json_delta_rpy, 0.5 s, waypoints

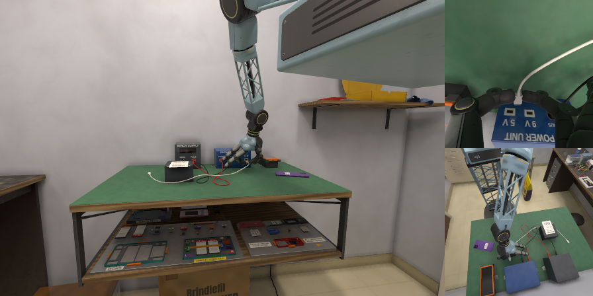R 855 -109 855, 38 -4 -92, 13 99 1, 9, tips 0 -18 156, 30 126 155, 0 14 159, -30 126 156. Camera -81 423 1076, 92 -38 -12, -38 -92 1

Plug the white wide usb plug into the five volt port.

{"arm": {"position": {"x": 14.3, "y": -13.9, "z": 8.5}, "rotation": {"roll": 2.2, "pitch": 1.6, "yaw": -2.4}, "grip": 0.00, "thumb": {"thumb_x": 0.0, "thumb_y": 17.3, "thumb_z": -9.6}, "index": {"index_x": 0.0, "index_y": -0.1, "index_z": 0.6}, "middle": {"middle_x": 0.0, "middle_y": -29.5, "middle_z": -19.8}, "ring": {"ring_x": 0.0, "ring_y": 0.6, "ring_z": 0.1}}}
